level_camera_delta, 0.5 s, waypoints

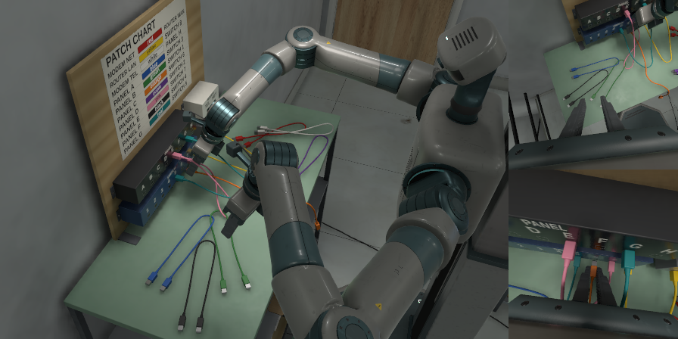R -172 983 1081, -40 91 14, 34 0 94, 14. L -29 795 691, -30 93 22, 58 -1 82, 36. Base. Camera 1054, 1 67 74, 100 -2 0

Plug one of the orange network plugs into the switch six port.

R490499503500500500486 L500500500 B500500500
